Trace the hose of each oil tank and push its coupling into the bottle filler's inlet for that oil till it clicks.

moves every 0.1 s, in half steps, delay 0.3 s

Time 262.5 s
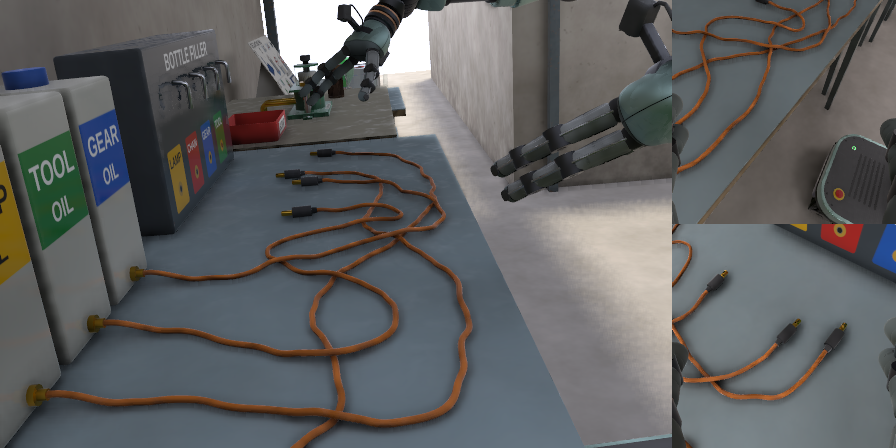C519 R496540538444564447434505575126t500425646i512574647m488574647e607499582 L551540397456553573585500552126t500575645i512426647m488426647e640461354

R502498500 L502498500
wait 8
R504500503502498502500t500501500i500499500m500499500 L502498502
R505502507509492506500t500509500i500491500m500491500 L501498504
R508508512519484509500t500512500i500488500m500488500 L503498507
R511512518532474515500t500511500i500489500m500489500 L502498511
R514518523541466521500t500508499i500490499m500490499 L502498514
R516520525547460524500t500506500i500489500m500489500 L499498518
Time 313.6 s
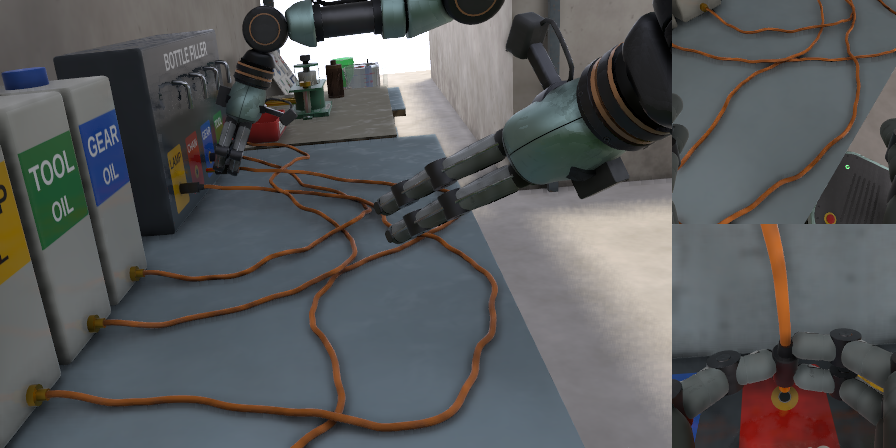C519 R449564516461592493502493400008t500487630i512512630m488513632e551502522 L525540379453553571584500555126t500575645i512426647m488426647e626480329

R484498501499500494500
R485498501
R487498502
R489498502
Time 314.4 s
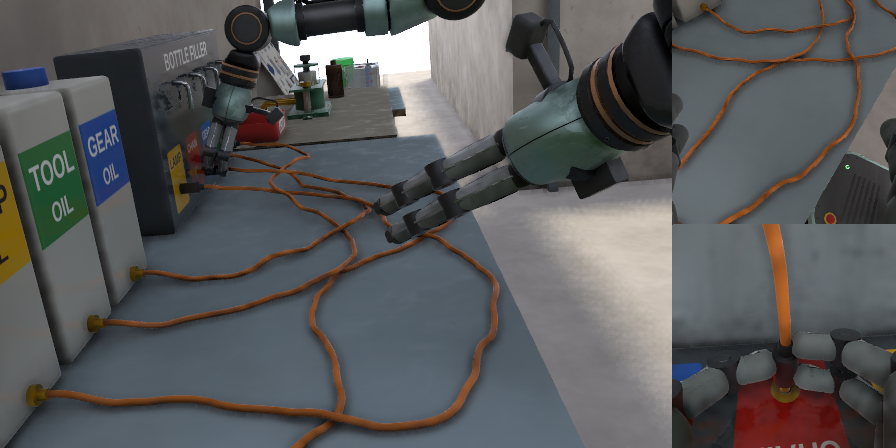C519 R444564516465593493502493400008t500487630i512512630m488513632e543499519 L525539379453553571584500555126t500575645i512426647m488426647e626480329

Rt500524480i500480487m500477484
Rt500525479i500479486m500476484
hold
hold
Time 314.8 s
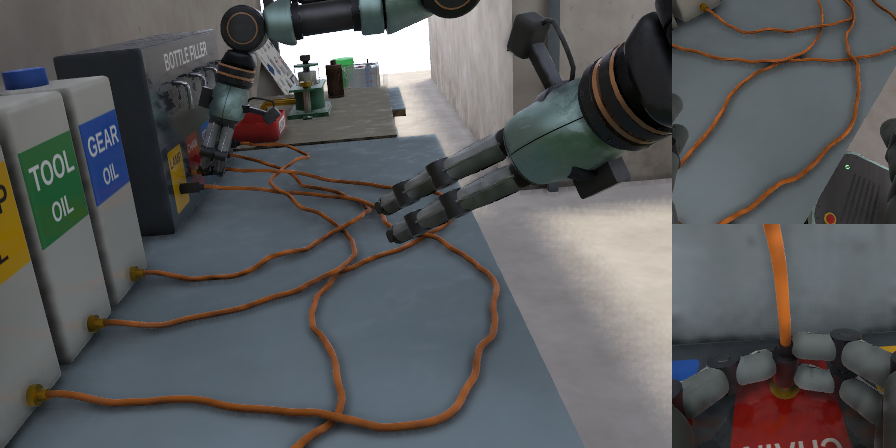C519 R443564516465593493502493400008t500487630i512512630m488513632e542499519 L525540379453553571584500555126t500575645i512426647m488426647e626480329

R494496501
R487496502
R481494502
R473492501
R467490501
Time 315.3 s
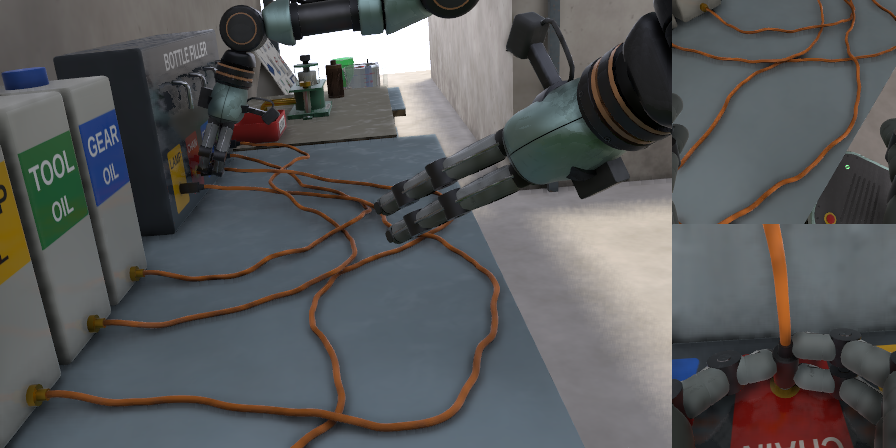C519 R443564516465593493502493400008t500488630i512512630m488513632e541498519 L525539379453553571584500555126t500575645i512426647m488426647e626480329

R465490503
R467488501
hold
R473490503
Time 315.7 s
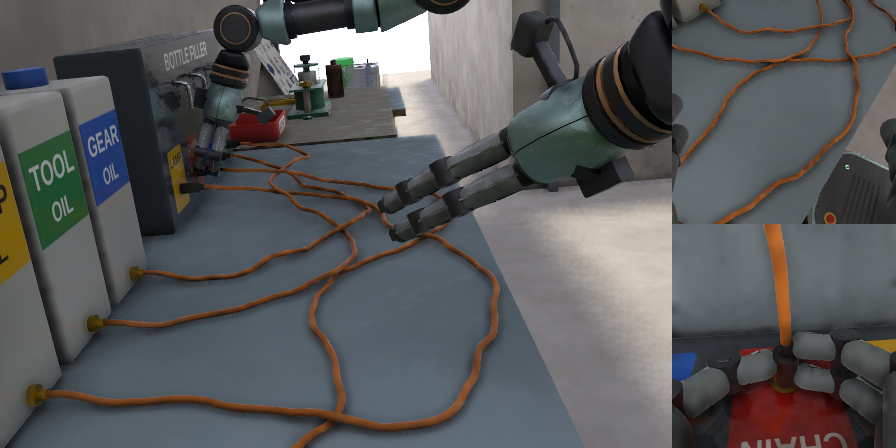C519 R441564516466594493502493400007t500488630i512512630m488513632e538497518 L525539379453552571584500555126t500575645i512426647m488426647e626480329

R484492501
R494494501
R504496501
R508496500
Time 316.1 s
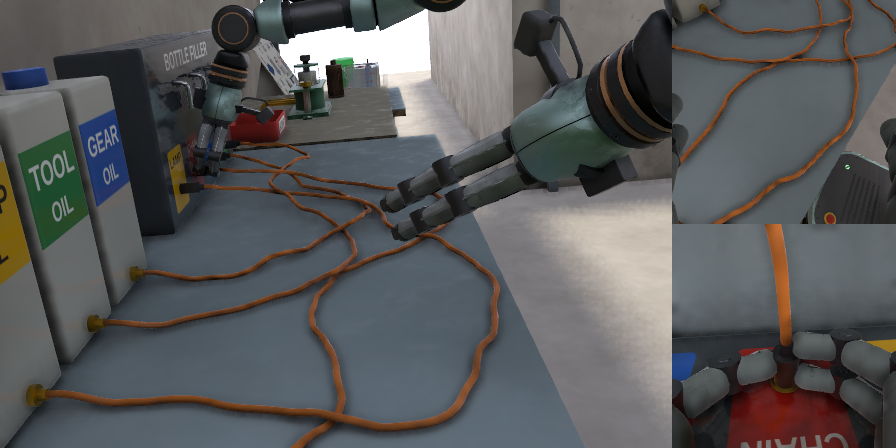C519 R441564516466594493502493400007t500488630i512512630m488513632e539497518 L526539379453552571584500555126t500575645i512426647m488426647e626480329

hold
Rt500523482i500481488m500477485
Rt500520485i500484490m500480488
R504496501t500522483i500482489m500478486
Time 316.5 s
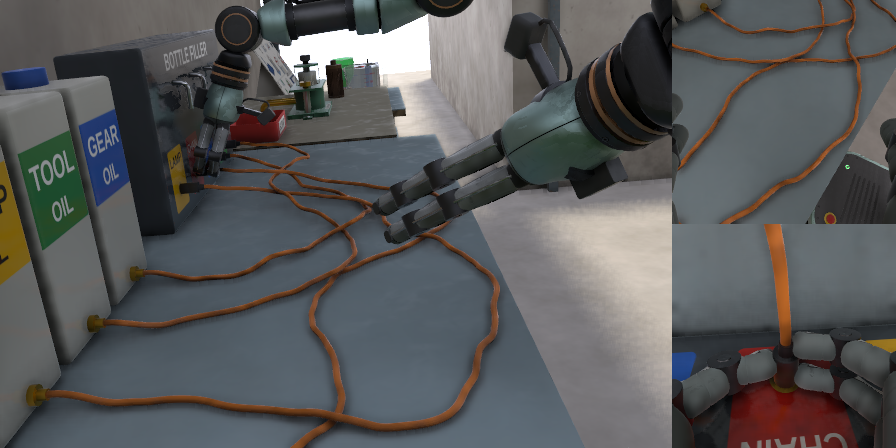C519 R441564516465593493502493400007t500488630i512512630m488513632e541498519 L524540379453553571584500555126t500575645i512426647m488426647e626480329

Rt500523482i500482488m500478485
hold
hold
hold
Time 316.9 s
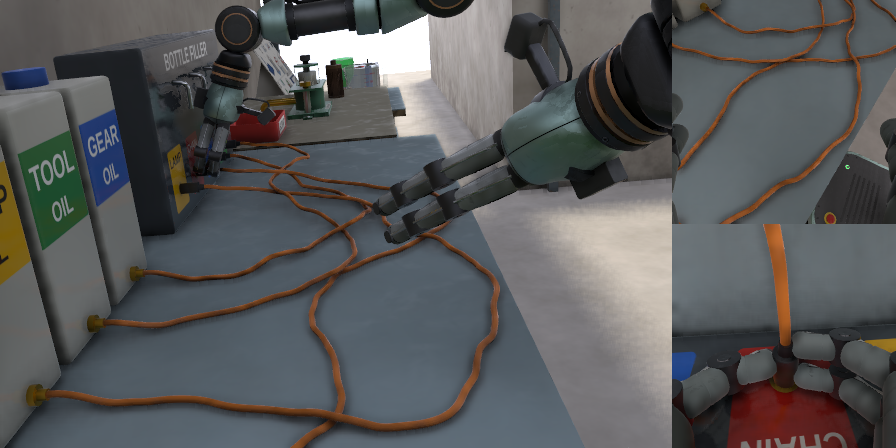C519 R441564516465593493502493400007t500488630i512512631m488513632e541498519 L525540379453553571584500555126t500575645i512426647m488426647e626480329

Rt500521483i500483489m500479486
Rt500511491i500492494m500489492
Rt500497498i500505499m500503497
Rt500490501i500510500m500508498
Rt500488501i500510500m500509499
Rt500491501i500508501
R502500500t500497499i500503500m500503500
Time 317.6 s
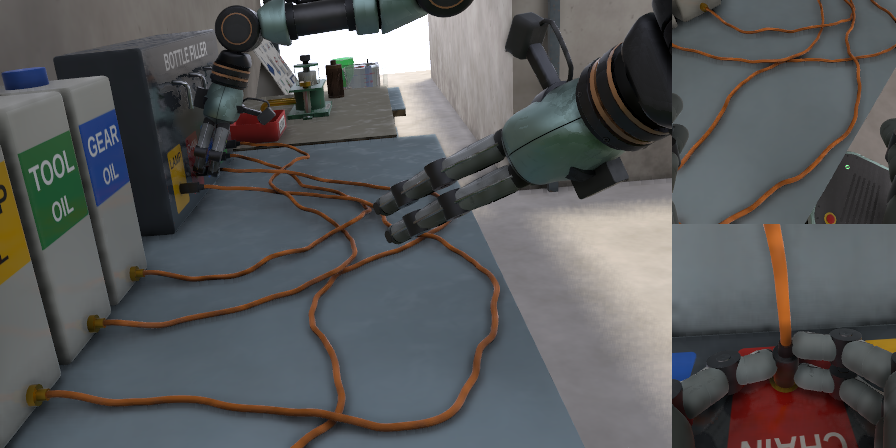C519 R441564516465593493502493400010t500486629i512514630m488514630e541498519 L525540379453553571584500555126t500575645i512426647m488426647e626480329

hold
Ri500499500
Rt500501500
R508488500t500493500i500507500m500507500
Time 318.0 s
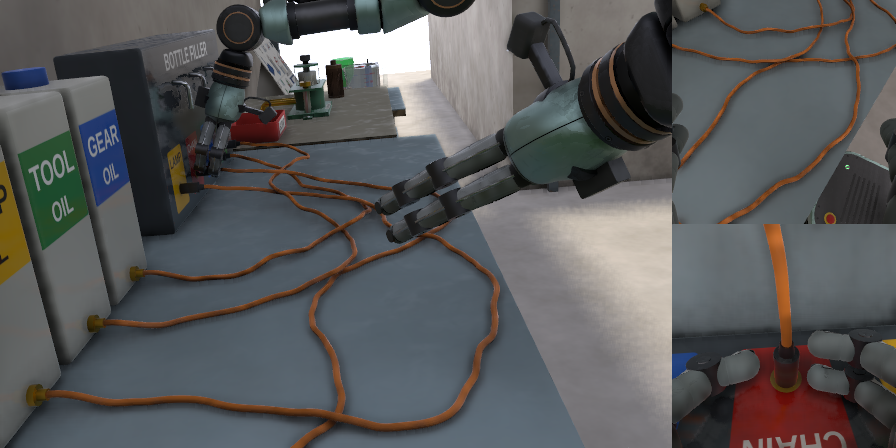C519 R442564516465593493502493400028t500476630i512522630m488522630e541498519 L525540379453553571584500555126t500575645i512426647m488426647e626480329

R520468500t500487504i500515507m500515507
R536446501t500484512i500522516m500521516
R555430501t500483515
R573424501i500510508m500510508
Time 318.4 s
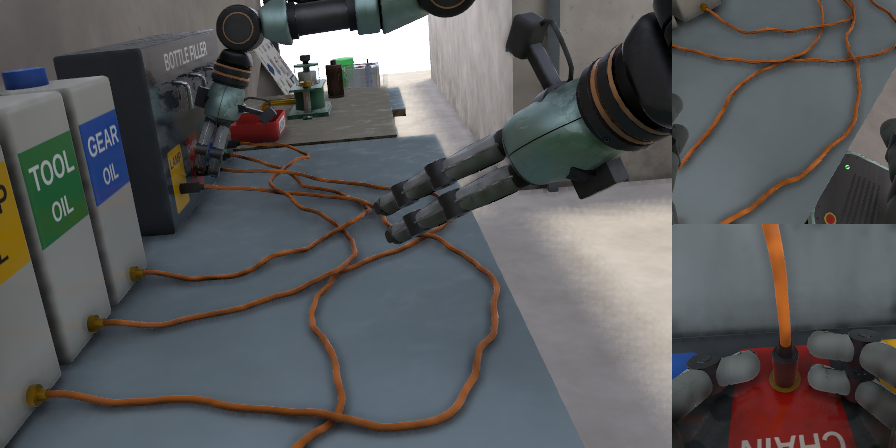C519 R442562516465593493502493400034t500474629i512525631m488525631e543499520 L525540379453553571584500555126t500575645i512426647m488426647e626480329

R586428499
R590436498
R588442497
R578450499
